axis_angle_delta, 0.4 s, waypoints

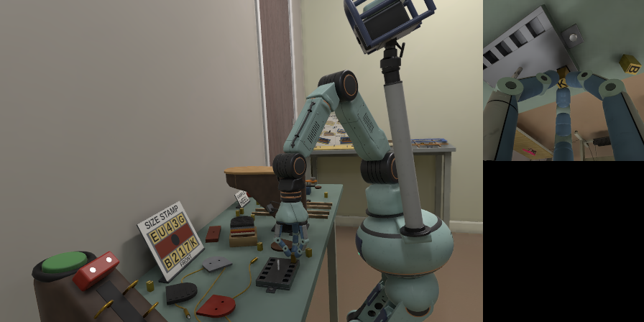R 265 419 50, -1 11 -99, -90 -42 -4, 11, tips 0 -15 146, 10 6 146, -13 7 147. Base. Camera 130 1334 485, 28 -95 -17, -96 -27 -8

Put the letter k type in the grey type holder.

position: 0.0 0.0 -0.8; rotation: -0.80 0.28 -0.54 0.1; gripper: 0.0; thumb: -0.1 0.9 -0.4; index: -0.3 -0.2 -0.2; middle: 0.9 -1.0 -0.6
base: 0.0 0.0 0.0
